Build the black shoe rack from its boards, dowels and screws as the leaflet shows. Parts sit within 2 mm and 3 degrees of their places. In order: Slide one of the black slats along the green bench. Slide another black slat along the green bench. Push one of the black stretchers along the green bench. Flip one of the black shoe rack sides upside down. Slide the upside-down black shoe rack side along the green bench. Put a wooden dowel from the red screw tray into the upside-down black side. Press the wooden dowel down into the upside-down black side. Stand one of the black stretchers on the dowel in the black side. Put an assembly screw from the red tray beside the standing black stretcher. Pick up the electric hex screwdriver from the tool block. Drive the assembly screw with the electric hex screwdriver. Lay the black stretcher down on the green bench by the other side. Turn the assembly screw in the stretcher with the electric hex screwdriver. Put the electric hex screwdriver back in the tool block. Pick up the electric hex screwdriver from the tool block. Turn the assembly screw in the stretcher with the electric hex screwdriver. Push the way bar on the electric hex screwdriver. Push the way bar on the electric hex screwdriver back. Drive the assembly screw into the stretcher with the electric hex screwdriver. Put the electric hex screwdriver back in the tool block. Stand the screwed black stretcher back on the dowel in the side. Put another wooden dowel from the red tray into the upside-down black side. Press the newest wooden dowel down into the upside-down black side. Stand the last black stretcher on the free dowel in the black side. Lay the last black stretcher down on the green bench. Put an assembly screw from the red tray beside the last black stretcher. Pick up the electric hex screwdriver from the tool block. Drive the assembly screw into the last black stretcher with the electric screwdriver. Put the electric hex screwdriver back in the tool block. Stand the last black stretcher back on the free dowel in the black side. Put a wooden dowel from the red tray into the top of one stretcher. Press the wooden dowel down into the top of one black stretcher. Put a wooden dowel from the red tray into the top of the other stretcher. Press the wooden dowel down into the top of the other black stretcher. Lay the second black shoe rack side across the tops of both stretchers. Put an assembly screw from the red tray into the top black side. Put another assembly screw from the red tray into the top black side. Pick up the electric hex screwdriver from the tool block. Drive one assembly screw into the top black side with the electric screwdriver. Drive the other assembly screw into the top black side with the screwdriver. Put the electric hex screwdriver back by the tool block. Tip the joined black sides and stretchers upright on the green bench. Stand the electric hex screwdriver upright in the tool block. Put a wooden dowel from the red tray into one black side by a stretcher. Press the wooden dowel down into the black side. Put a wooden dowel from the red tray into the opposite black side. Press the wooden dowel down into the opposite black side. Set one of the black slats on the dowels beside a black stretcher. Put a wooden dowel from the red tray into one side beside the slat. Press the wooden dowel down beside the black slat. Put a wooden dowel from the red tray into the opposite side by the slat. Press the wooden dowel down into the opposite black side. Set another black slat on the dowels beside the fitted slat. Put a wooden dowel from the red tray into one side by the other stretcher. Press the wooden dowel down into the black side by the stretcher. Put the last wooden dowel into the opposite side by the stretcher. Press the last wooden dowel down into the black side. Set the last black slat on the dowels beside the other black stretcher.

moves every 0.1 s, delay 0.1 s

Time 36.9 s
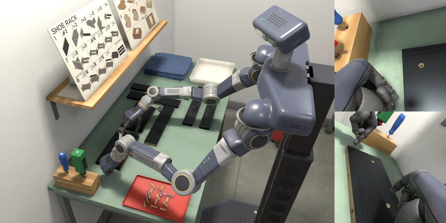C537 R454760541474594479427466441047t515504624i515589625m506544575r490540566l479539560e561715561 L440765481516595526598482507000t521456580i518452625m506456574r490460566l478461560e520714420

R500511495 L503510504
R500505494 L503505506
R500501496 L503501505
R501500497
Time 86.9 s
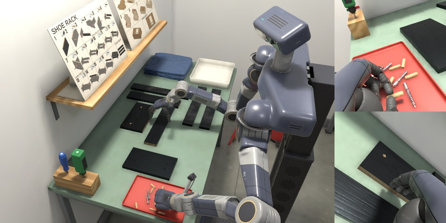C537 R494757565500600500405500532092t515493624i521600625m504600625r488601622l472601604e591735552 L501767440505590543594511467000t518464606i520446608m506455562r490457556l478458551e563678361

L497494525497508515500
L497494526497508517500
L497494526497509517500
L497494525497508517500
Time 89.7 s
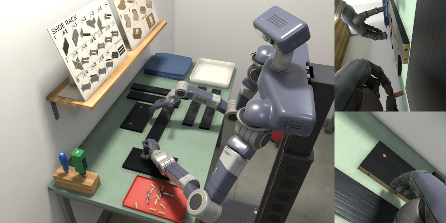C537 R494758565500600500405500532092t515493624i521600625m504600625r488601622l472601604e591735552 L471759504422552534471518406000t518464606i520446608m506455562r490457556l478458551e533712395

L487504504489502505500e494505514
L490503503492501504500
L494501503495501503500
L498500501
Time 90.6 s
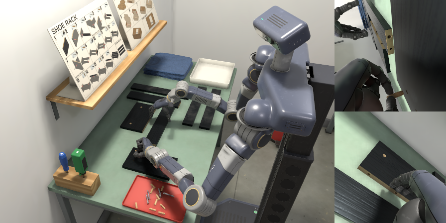C537 R494758565500600500405500532092t515493624i521600625m504600625r488601622l472601604e591735552 L463761506418550527468497405000t518464606i520446608m506455562r490457556l478458551e530715401

L500503500
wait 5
L501500499
hold
hold
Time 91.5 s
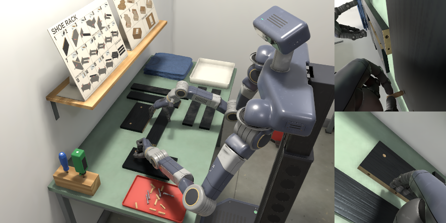C537 R494758565500600500405500532092t515493624i521600625m504600625r488601622l472601604e591735552 L463763506417549527468497405000t518464606i520446608m506455562r490457556l478458551e530715401

hold
L501500500501500501500
L501501500502500502500
L501503500502500502500
L502504500
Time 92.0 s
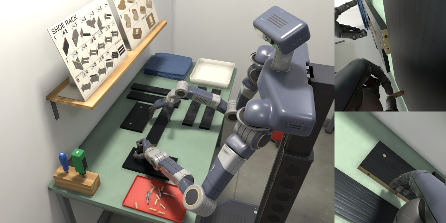C537 R494758565500600500405500532092t515493624i521600625m504600625r488601622l472601604e591735552 L463763506416547527468498405000t518464606i520446608m506455562r490457556l478458551e530715401

L502504501
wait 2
Lt502495498
Lt501498499i500502499
Lt500501500i500499500
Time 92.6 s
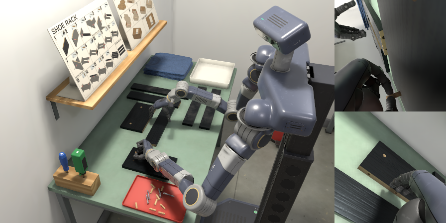C537 R494757565500600500405500532092t515493624i521600625m504600625r488601622l472601604e591735552 L463764506416547528468499405000t518464606i520447608m506455562r490457556l478458551e530715402

Lt500502500i500498500
Lt500503501i500496500
Lt500505502i500495500
Lt500505500i499493500m500501504r500501502l500501501
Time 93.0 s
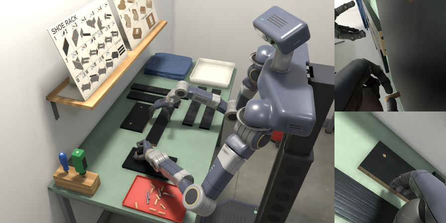C537 R494758565500600500405500532092t515493624i521600625m504600625r488601622l472601604e591735552 L463765506416547528468498405003t518467606i520444607m506455562r490457556l478458551e530715402

Lt500502499m500501506r500502506l501502505
Lt500499499i499497500r500501505l500501503
Li499499500m500500506r500501503l501502505
Lm500500505r500500502l500501504
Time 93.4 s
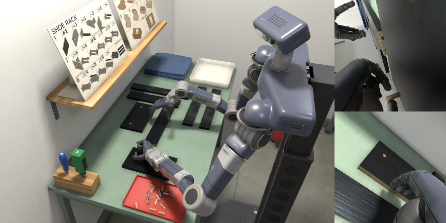C537 R494757565500600500405500532092t515493624i521600625m504600625r488601622l472601604e591735552 L463765506416547528468498405008t518469606i519438607m506456568r490459561l478460555e530715402

Lm500501505r500500502
Lr500500502l500500502
L501497499m500500502r500500502l501500502
L501493499r500500502
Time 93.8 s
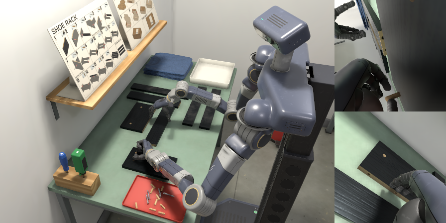C537 R494758565500600500405500532092t515493624i521600625m504600625r488601622l472601604e591735552 L463764506416547528468498405007t518469606i518438608m506457574r490459563l478461559e530715402

L500489500
L501488500r500501501
L500490497500500499500r500501501
L498494493500500498500
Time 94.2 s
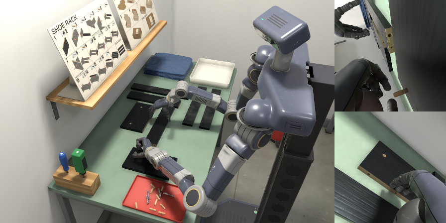C537 R494758565500600500405500532092t515493624i521600625m504600625r488601622l472601604e591735552 L463760505416547528468498405007t518469606i518438608m506456574r490459565l479461560e531715401

L496497491499500498500
L495499491499500497500
L496500492499500497500
L497499493
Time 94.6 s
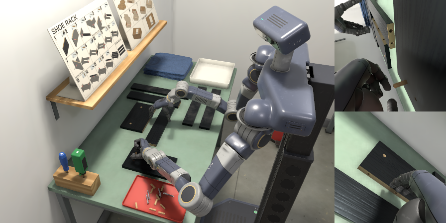C537 R494758565500600500405500532092t515493624i521600625m504600625r488601622l472601604e591735552 L460759502418551527468499405007t518469606i518438608m506456574r490460566l479461560e526708398

hold
L501499499
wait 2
L501500500
L501503500
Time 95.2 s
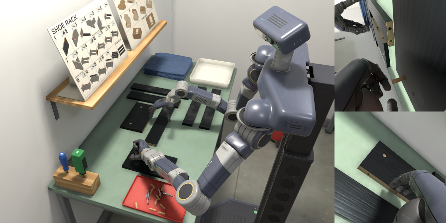C537 R494757565500600500405500532092t515493624i521600625m504600625r488601622l472601604e591735552 L460760500418551527468499405007t518469606i518438608m506456574r490460566l479461560e524704397

L501505500
L501506500
L501506500
L501508500
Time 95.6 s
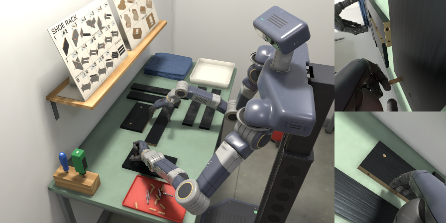C537 R494757565500600500405500532092t515493624i521600625m504600625r488601622l472601604e591735552 L460761500418551527468499405007t518469606i518438607m506456574r490460566l479461560e523704397

L501510500499500499500
L501511499i500499501
L502512499i499499502
L502513499i499498502
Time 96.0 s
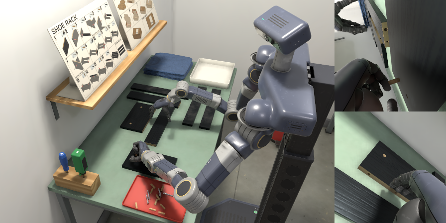C537 R494757565500600500405500532092t515493624i521600625m504600625r488601622l472601604e591735552 L460763500419551528468500405007t518469606i518438606m506456574r490460566l479461560e522703398

L502514500
L502514499i499498503
L502514499
hold
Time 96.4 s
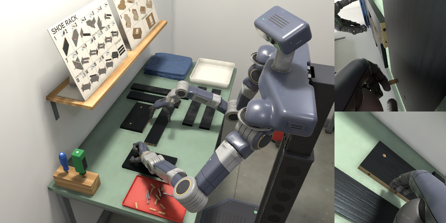C537 R494757565500600500405500532092t515493624i521600625m504600625r488601622l472601604e591735552 L460763500419551528468501405006t518469606i518438606m506456574r490460566l479461560e521702399

Li499497503
hold
Li499496504
L500499500499500500500
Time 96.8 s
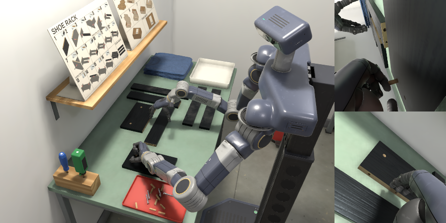C537 R494757565500600500405500532092t515493624i521600625m504600625r488601622l472601604e591735552 L460763500419551528468501405006t518469606i518439607m506456574r490460566l479461560e521702399

L500495499497500500500
L502487499i499497502
L510470497i500501499
L519458493501499500500i501502498
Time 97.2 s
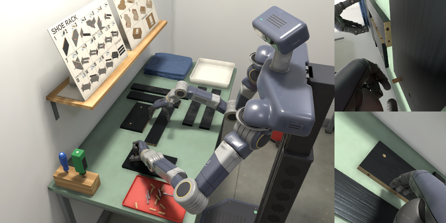C537 R493758566500600500405500532092t515493624i521600625m504600625r488601622l472601604e591735552 L460760500419552527468499405008t518469606i517435611m506456574r490460566l479461560e522703397

L526459489503497496500i501502498
L530465486506495493500
L532472484508493490500i500501499
L532477483509491488500
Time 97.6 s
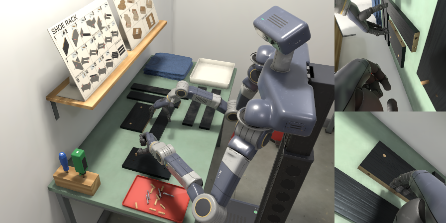C537 R494757565500600500405500532092t515493624i521600625m504600625r488601622l472601604e591735552 L472743495421556526473508404007t518469606i518437608m506456574r490460566l479461560e537710389

L533478483510491487500
L533479483511491487500
L530483481510491486500
L525489478509492486500
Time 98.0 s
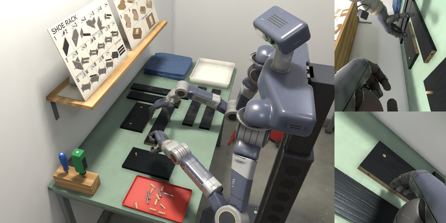C537 R494757565500600500405500532092t515493624i521600625m504600625r488601622l472601604e591735552 L486734487429566525490526404007t518469606i518437608m506456574r490460566l479461560e555717384

L516499475509492485500e529491484
L508509471509493485500e520478477
L501517468509494484500e507464470
L496522465508494484500e502462472
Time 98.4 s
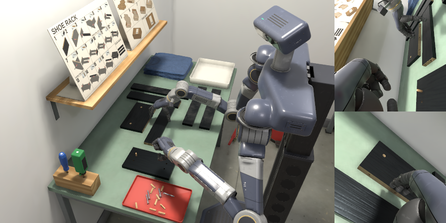C537 R494757565500600500405500532092t515493624i521600625m504600625r488601622l472601604e591735552 L492735475442577528508539408007t518469606i518437608m506456574r490460566l479461560e568713377

L494523464508493485500
L493523464508493485500e518498497
L494522465508494485500e517505502
L495521465508494485500e513505503
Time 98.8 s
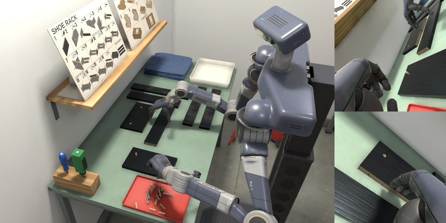C537 R494758565500600500405500532092t515493624i521600625m504600625r488601622l472601604e591735552 L489745459458585533527546415007t518469606i518437608m506456574r490460566l479461560e573703370

L495520468508495486500e509506504
L495517474507496489500e504505503
L497512481504496492500
L499507488502498494500
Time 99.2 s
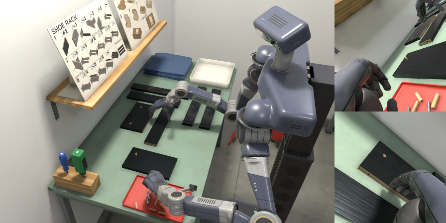C537 R494758565500600500405500532092t515493624i521600625m504600625r488601622l472601604e591735552 L487754446472587540542549423007t518469606i518437608m506456574r490460566l479461560e578706372

L500503494501499497500
hold
hold
R501501500
R501509500
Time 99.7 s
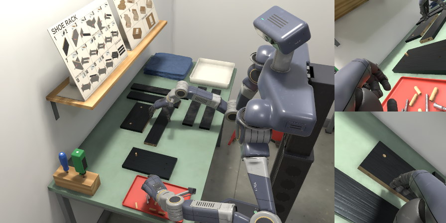C537 R494757565500600500405500532092t515493624i521600625m504600625r488601622l472601604e591735552 L487755444474588541545548425007t518469606i518437608m506456574r490460566l479461560e578706372

R502518500
R502522501
R501522501
R501517500
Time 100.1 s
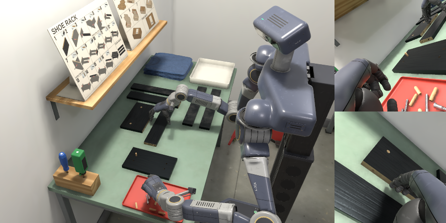C537 R494764565500600500405500532092t515493624i521600625m504600625r488601622l472601604e593736551 L487755444474588541545548424007t518469606i518437608m506456574r490460566l479461560e578706372

R501509500
R501503500
hold
R502501501500500499500
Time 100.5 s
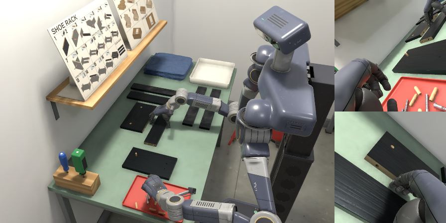C537 R494769565499600500405499532092t515493624i521600625m504600625r488601622l472601604e595736550 L487755444474588541545548424007t518469606i518437608m506456574r490460566l479461560e578706372

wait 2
R501501500t500504500i500496500m500496500r500496500l500498501
R501500500499500499500t500505500i500495500m500495500r500495500l500497502
Ri500495500
Rt500504500i500495500m500494501r500495500l500497502
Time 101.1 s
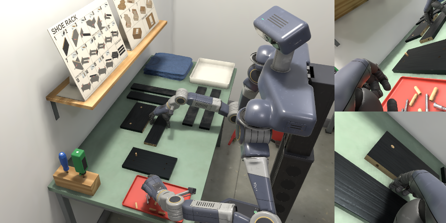C537 R494769565500600500405500532086t515497625i521597625m504599625r488598622l472599605e594736550 L487755444474588541545548424007t518469606i518437608m506456574r490460566l479461560e578706372

Rt500504500i500495500m500494501r500495500l500495502
Rt500504500i500495500m500494500r500495500
Rt500504500i500495500m500495500r499495500l500498501
Rt500504500i500495500m500495500r499495500l501492501
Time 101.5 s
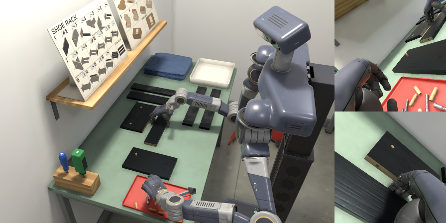C537 R494769565500600500405500532076t515502625i521591625m504594625r488592622l472593608e594736550 L487755444474588541545548424007t518469606i518437608m506456574r490460566l479461560e578706372

Rt500504500i500495500m500495500r500495500l501492501
Rt500504500i500501500m500495500r500495500l500493501
Rt500499500i500501500m500495500r500495500l500494500
Rm500495500r500501500l500495500
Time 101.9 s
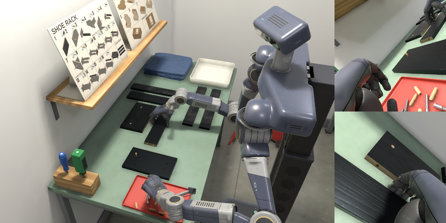C537 R494769565500600500405500532069t515505624i521587625m504590625r487587622l473585609e594736550 L487755444474588541545548424007t518469606i518437608m506456574r490460566l479461560e578706372

Rm500495500r500501500l500495500
Rm500495501l500495500
Rt500509500i500495500m500498500r500499500l500505500
Rt502531497i500484499m500492499r500496500
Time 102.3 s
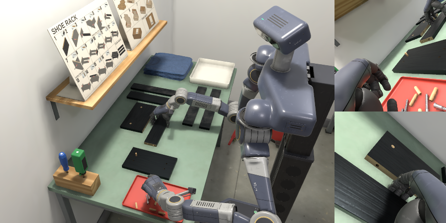C537 R494769565500600500405500532069t515503624i521588625m504587625r487588622l473577609e594736550 L487755444474588541545548424007t518469606i518437608m506456574r490460566l479461560e578706372

Rt504550488i499474497m500486498r501493500
Rt505554484i499471496m500483497r501492500
Rt505555482i499468494m500480496l500499500
Rt504554482l500497500
R501496501r500492499
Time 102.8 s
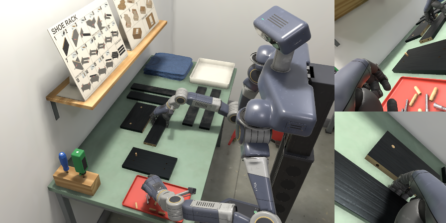C537 R494769565500600500405500531063t516508625i520586625m504587625r488587622l473584609e594736550 L487755444474588541545548424007t518469606i518437608m506456574r490460566l479461560e578706372

R501490501
R500480500
R500472499501500501500
R500463498502499501500
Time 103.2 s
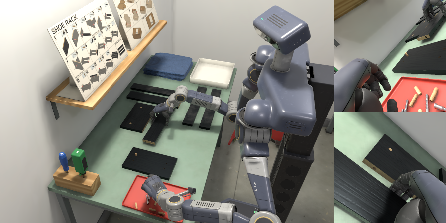C537 R494763565501600500405501532063t517508625i520586625m504586625r487586621l473581609e593736551 L487755444475588541545548424007t518469606i518437608m506456574r490460566l479461560e578706372

R499457496502498501500
R498451494503497502500
R498448493503497502500
R498446494503497501500t501554482r501492500
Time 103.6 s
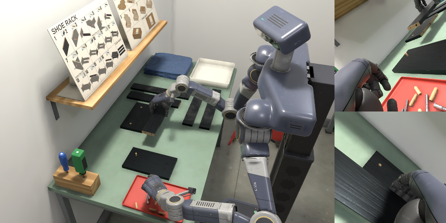C537 R493744563498600504404497528063t517508625i520586625m504586625r487586621l473581609e588734554 L487755444474588541545548424007t518469606i518437608m506456574r490460566l479461560e578706372

R498445493504497501500e472482518
R499445493504497502500
R499446494503497502500
R498446493504497502500
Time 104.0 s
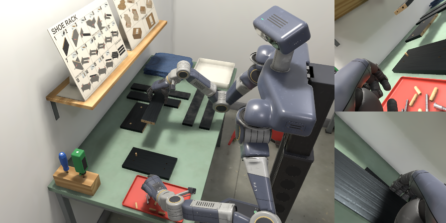C537 R492721560495599509403493524063t517508625i520586625m504586625r487586622l473581609e576726561 L487755444474588541545548424007t518469606i518437608m506456574r490460566l479461560e578706372

R498447491505496502500
R496455486508494504500
R495466482511491506500t500554482i501467494
R495481480513490506500
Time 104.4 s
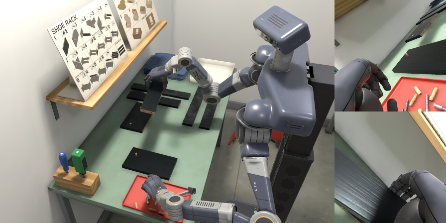C537 R489700555489598519402486515063t517508625i520586625m504586625r487586622l473581609e563715564 L487755444474588541545548424007t518469606i518437608m506456574r490460566l479461560e578706372

R494494480514489507500
R494500480513489507500
R495501481513490507500
R495500481514489507500e505504501
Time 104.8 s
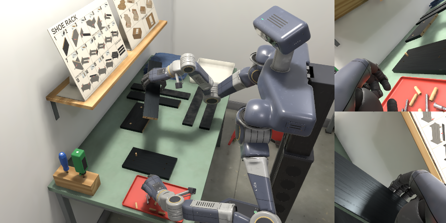C537 R486697547475590535403475495063t514508625i522586625m504586625r488587622l473581609e562715563 L487755444474588541545548424007t518469606i518437608m506456574r490460566l479461560e578706372

R495500480514489507500e505504502
R495500481513490507500
R495500481513489507500
R495501481513489507500
